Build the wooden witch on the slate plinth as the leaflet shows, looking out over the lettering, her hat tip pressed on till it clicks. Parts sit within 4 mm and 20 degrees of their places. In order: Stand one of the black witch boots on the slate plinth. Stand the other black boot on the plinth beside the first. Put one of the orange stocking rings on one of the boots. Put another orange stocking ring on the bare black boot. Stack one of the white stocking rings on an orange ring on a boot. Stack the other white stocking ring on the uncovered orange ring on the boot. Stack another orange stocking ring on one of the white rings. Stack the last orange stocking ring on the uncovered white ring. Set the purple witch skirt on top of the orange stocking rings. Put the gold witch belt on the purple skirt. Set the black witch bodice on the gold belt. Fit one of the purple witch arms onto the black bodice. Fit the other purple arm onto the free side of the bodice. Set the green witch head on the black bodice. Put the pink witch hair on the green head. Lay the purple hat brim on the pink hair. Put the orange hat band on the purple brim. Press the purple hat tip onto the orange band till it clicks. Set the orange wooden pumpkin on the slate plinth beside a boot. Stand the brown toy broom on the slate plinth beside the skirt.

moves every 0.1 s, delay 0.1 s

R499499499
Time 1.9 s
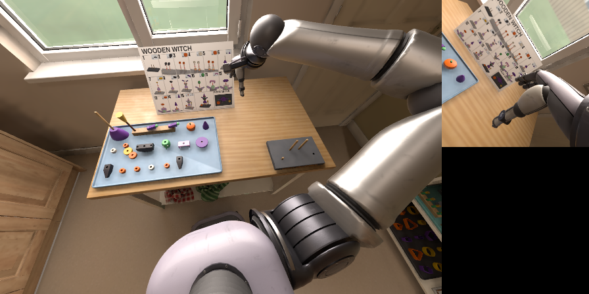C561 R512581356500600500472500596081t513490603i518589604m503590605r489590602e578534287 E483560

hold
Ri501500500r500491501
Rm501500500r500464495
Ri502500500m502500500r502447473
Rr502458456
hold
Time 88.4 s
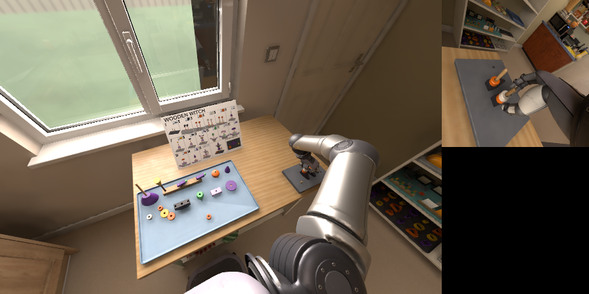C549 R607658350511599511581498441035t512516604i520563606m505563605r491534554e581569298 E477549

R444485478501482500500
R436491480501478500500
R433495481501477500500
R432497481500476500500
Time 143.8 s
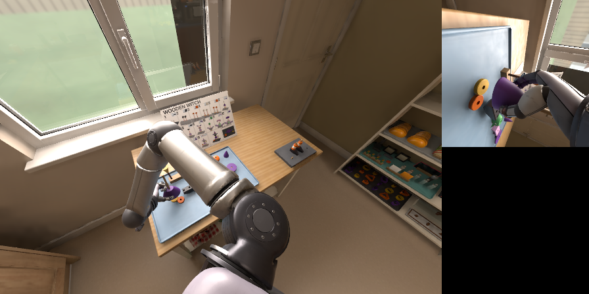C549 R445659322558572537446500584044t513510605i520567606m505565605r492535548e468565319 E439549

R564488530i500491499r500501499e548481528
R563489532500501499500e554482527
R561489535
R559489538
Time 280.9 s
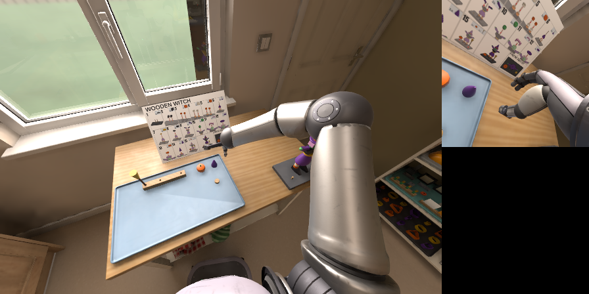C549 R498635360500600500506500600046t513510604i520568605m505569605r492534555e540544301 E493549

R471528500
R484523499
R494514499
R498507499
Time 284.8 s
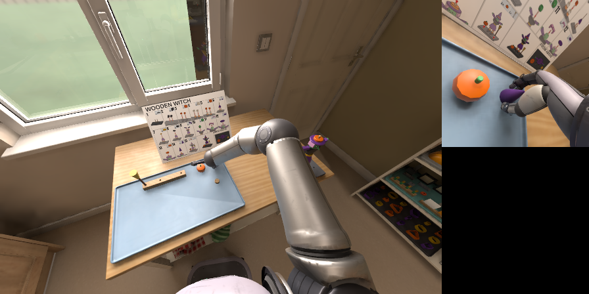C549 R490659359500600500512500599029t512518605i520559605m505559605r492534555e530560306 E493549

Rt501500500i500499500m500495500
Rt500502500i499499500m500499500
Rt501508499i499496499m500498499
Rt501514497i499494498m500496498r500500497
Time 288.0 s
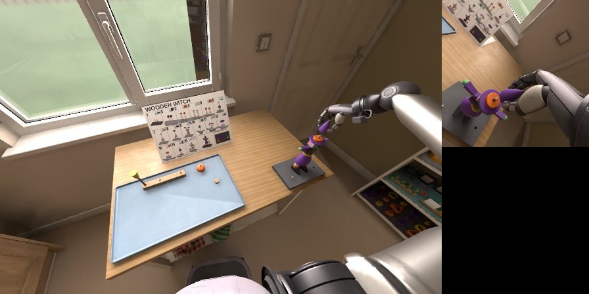C549 R599594355499600500462499592023t512520605i520556606m505555605r491536547e599554261 E493549

R502505500
hold
R499500499
hold
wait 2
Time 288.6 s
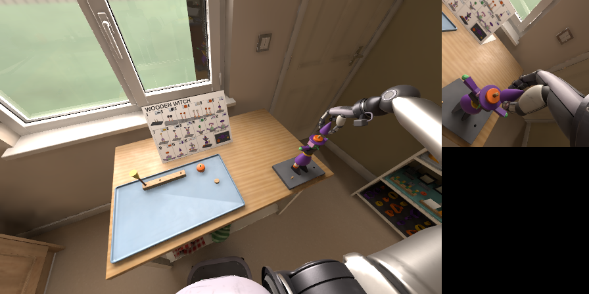C549 R600596355499600500461499592023t512520605i520556606m505555605r491536547e599555261 E493549

Rt503515496
hold
hold
hold
hold
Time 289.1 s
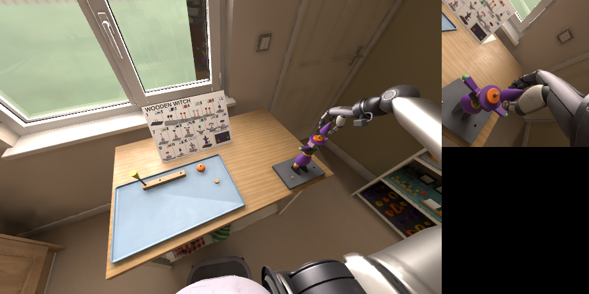C549 R600596355499600500461499592023t513520605i520556606m505555605r491536547e599555261 E493549

R498499499
hold
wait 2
R493501496499500501500
R489503493499500502500e505510495
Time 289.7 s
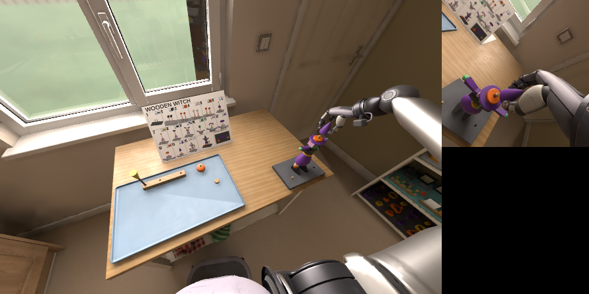C549 R599596354499600500461500592023t513520605i520556606m505555605r491536547e599555261 E493549

R489506493499500502500e506514495
R492507495499500502500e505514497
R496508498t501515496i498490497
R498508499
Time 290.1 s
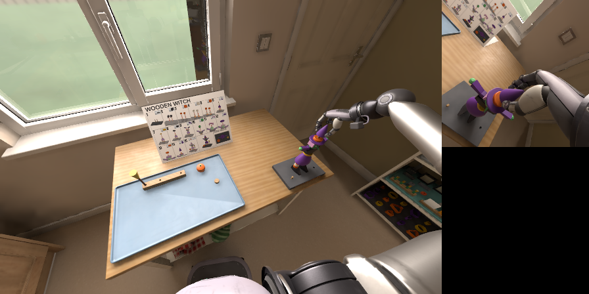C549 R596598353497600499461500592023t513520605i520556606m505555605r491536547e601559259 E493549

R498508499
R499508499e502509500
R499509499
R500509500
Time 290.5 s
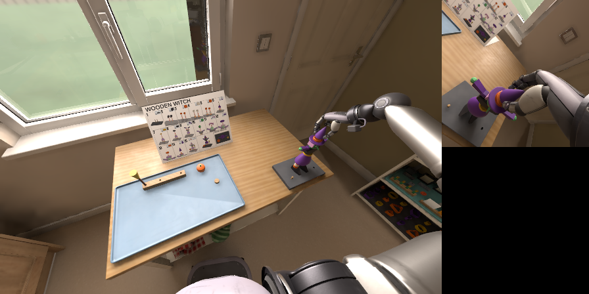C549 R596600353497600499461499592024t512520605i520556606m505555605r491536547e602561259 E493549

R499508500
hold
hold
hold
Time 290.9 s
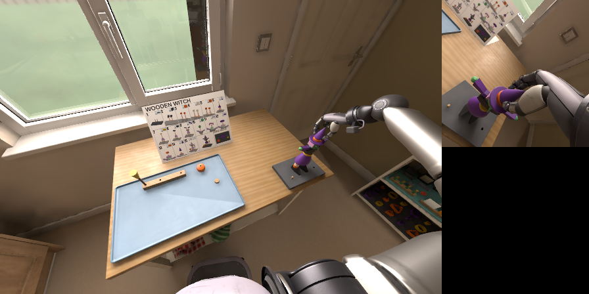C549 R596601353497600499461499592024t512520604i520556606m505555605r491536547e602562260 E493549

hold
R499502500t502512497i499493498m501496499
R499500500t501504500i500498500m500499500
R499499500t500499500i500501500m500501500
Rt500498500i500502500m499502500
R499499500t500497500i500503500m500504500
R499497500t500496500i500504500m500505500
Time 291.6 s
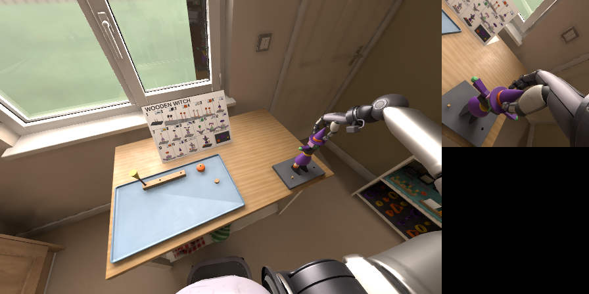C549 R596601353497600499461500592028t511517605i520558606m504557605r491536547e601561259 E493549

R499493500t501490500i500512500m500512500r500499504
R500486500t501487499i500516499m500516500
R501473500r500500505
R497463501501501500500t500495500m501507500r501499505
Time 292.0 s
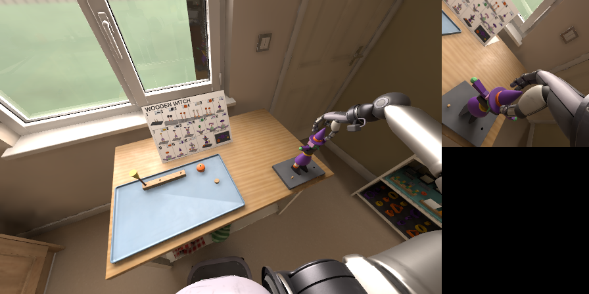C549 R596598353496600499461500592053t512507604i520572605m505571605r491535550e601559260 E493549

R479469501501506501500i500502500e500498498
R459484500501513501500r500499503e504510495
R444503499502517502500e507521493
R437513499503519502500r500500501e505519497
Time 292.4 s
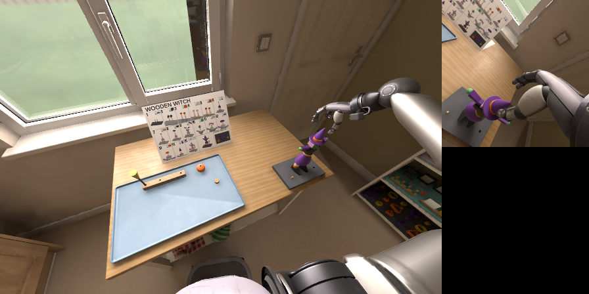C549 R589590354496600500469499595060t512504605i520575605m505575605r492534555e601561259 E493549

R434519498504520502500
R432522498504520502500
R432524498504520503500
R432525498504519503500
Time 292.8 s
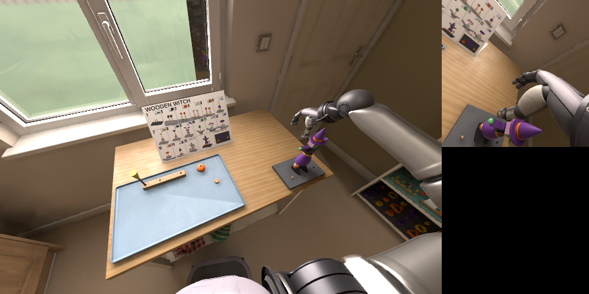C549 R567597353495600505492495600060t512504605i520575605m505575605r492534555e601561261 E493549

R433526498503519503500
R433527498503519502500
R433527499503520502500
R433528499504520502500
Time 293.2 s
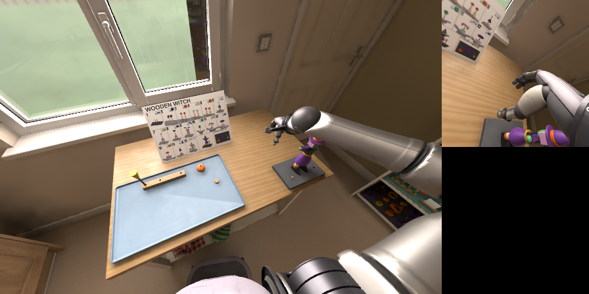C549 R545606353495599509514491599060t512504605i520575605m505575605r492534555e592549272 E493549

R434528499504520502500
R434529498504519501500
R434528498504519501500e432496550
R434529497504519501500e428506547
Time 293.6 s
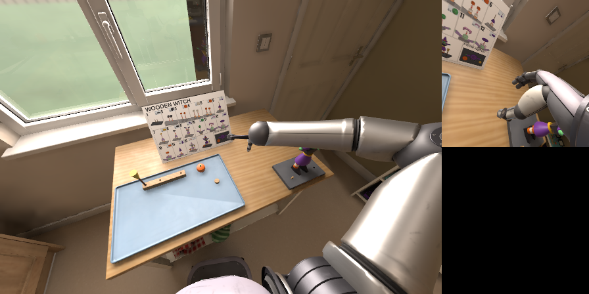C549 R523615353497599514536488593060t512504605i520575605m505575605r492534555e572543290 E493549

R434529497504519501500e425514541
R434530497504519500500e422520535
R434531497504519500500e420526528
R434531497504519500500e420532520
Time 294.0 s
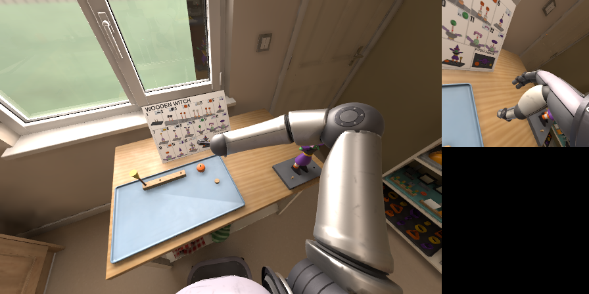C549 R502625353500598519555484582060t512504605i520575605m505575605r492534555e546549302 E493549

R435532497504518500500e422538512
R438532497504517499500e425543504
R446532496503515499500
R457532496502512500500e449545495
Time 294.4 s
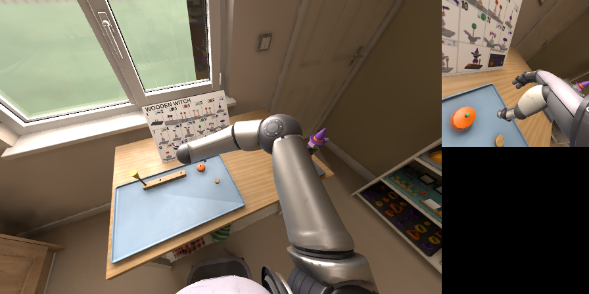C549 R481636353506597523571480567060t512504605i520575605m505575605r492534555e521562305 E493549

R472528497502508500500
R486523499
R495514500
hold
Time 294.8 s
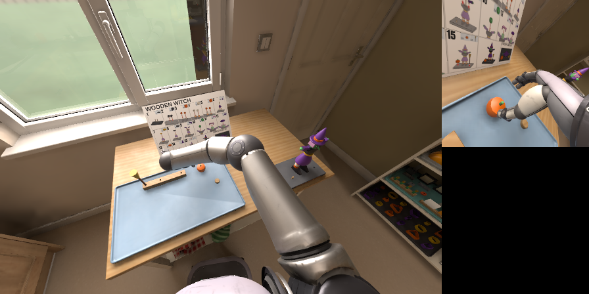C549 R472646352508597523577479560060t512504605i520575605m505575605r492534555e512572304 E493549

hold
R500500499
hold
hold
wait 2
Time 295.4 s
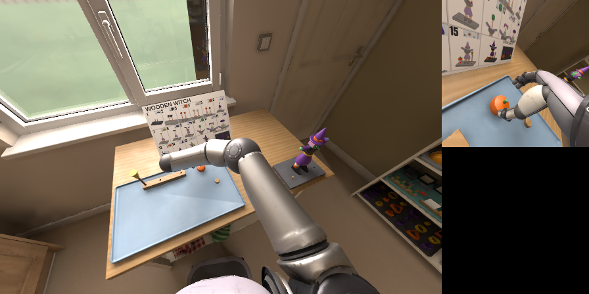C549 R472647352508597524577479560060t512504605i520575605m505575605r492534555e512572304 E493549

hold
R501499499
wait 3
R501507498
R503514496499500500500
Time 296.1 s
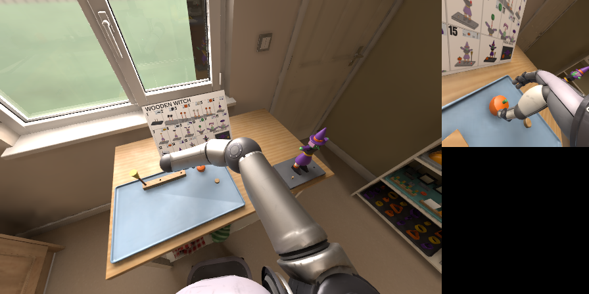C549 R472647352508597524577479560060t512504605i520575605m505575605r492534555e512572304 E493549

R503521496
R502523497
R500520498
R499516499
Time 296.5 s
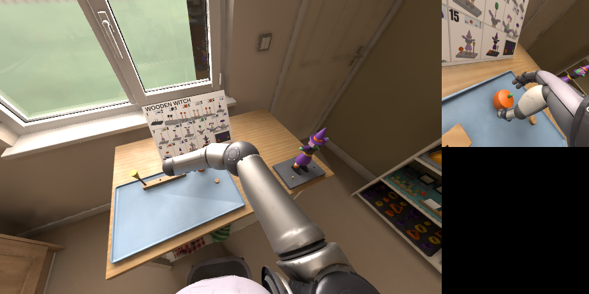C549 R473654351508597523577480560060t512504605i520575605m505575605r492534555e511577303 E493549

R500509499
hold
hold
hold
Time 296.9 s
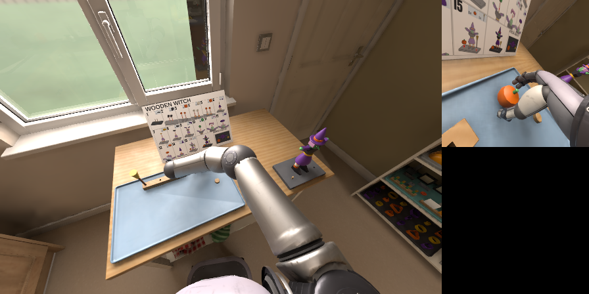C549 R473657351508597523577480560060t512504605i520575605m505575605r492534555e510578303 E493549

Rt501503500i500495500m500496500
Rt501504500i500494500m500495500
Rt500504500i500494500m500495500
Rt500504500i500495500m500495500
Rt500504500i500495500m500495500
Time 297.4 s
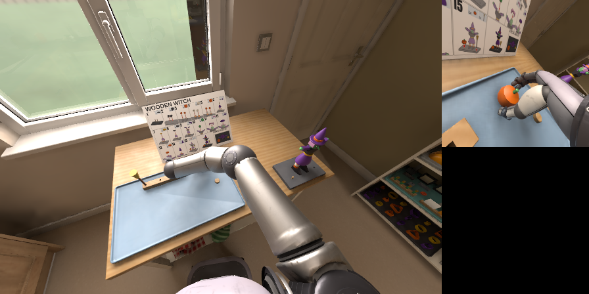C549 R473657351508597523577480560049t513508605i520568605m505570605r492534555e510578303 E493549

Rt500504500i500495500m500495500
Rt500504500i500495500m500495500
Rt500504500i500495500m500495500
Rt500499500i500501500m500495500
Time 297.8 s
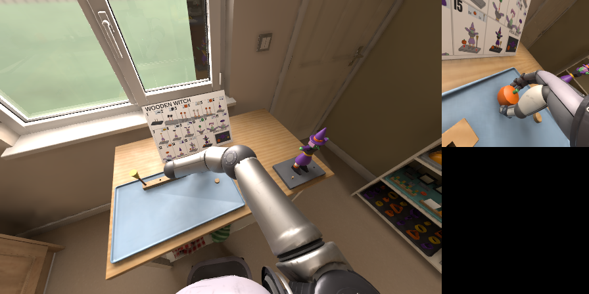C549 R473657351508597523577480560041t512510605i520564605m505564605r492534555e510578303 E493549

Rt500501500i500499500m500499500
Rt500507499i499497499m500499499r500500499
Rt501512499i499495500m500497499r500500497
R500498500m500496499
